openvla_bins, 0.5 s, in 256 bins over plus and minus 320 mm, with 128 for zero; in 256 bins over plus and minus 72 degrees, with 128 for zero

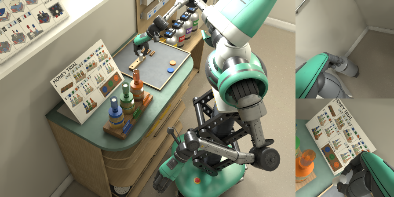R -39 -244 1576, 0 66 75, -100 -4 3, 8, tips 15 30 124, 15 61 126, 7 45 62, -10 42 56, -22 42 51. L 78 332 1196, 1 68 73, 79 -45 41, 96, tips 15 12 123, 21 -106 124, 4 -106 125, -12 -107 122, -28 -104 102. Base. Camera 2083, -1 -67 -74

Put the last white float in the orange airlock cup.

119 149 99 128 118 116 0 128 128 128 128 128 128 128 128 128 128 128 128 128 128 128 128 128 128 128 128 128 255 128 128 128 128 128 128 128 128 128 128 128 128 128 128 128 128 128 128
